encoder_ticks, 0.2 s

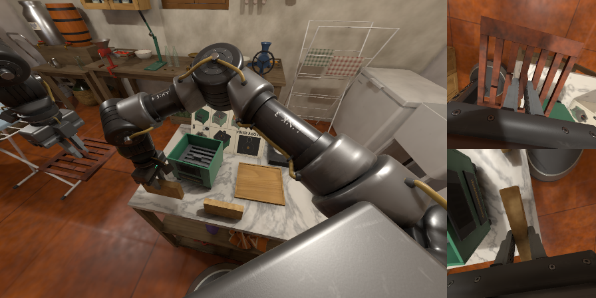R joints 106 -13 -111 82 -68 19 130, 484 74 157, 0 0 -100, -82 57 0, 24. L joints 124 23 -127 83 -72 34 20, 594 264 292, 0 0 -100, 82 -58 0, 12. Torso joints 778. Base. Head -23 46. Camera 126 -30 635, 64 -27 -72, -38 -92 0
3253,1904,786,2980,1279,2262,3530,24,3458,2305,606,2989,1226,2431,2273,12,778,0,0,2048,1792,2570

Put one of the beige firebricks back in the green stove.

3319,1917,826,2983,1241,2323,3495,0,3462,2306,607,2992,1224,2431,2275,0,779,0,0,2048,1793,2570
